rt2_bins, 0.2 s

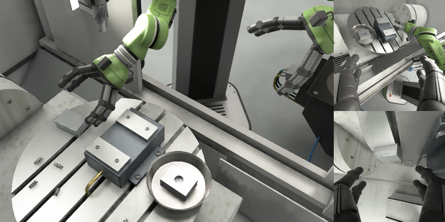R 494 -498 84, 36 -78 -51, 87 48 -12, 113, tips 18 -65 147, 18 65 146, -18 64 147, -18 -64 147. L 583 -68 254, -12 -71 -69, -91 -20 36, 126, tips 18 74 147, 18 -74 147, -18 -74 147, -18 74 147. Camera 1076 -372 742, -62 10 -78, 16 99 1

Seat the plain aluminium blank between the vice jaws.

0 130 122 119 124 127 128 27 128 128 128 128 128 128 128 128 128 128 128 128 128 128 128 128 128 128 0 128 128 128 128 128 128 128 128 128 128 128 128
